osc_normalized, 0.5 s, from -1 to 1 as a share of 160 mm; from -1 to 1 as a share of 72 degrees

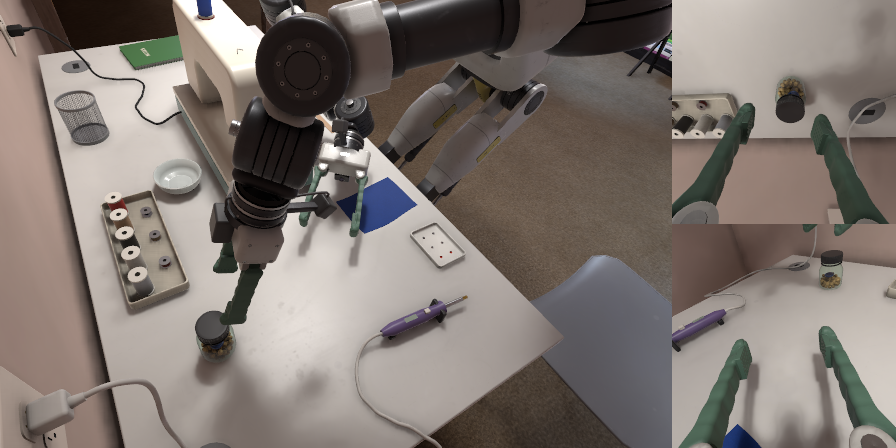R 563 272 67, 63 70 -34, 74 -67 0, 82. L 787 372 142, 28 -7 -96, 23 97 0, 69. Camera 845 675 619, -39 -53 -75, -86 51 9

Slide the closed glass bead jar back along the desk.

done
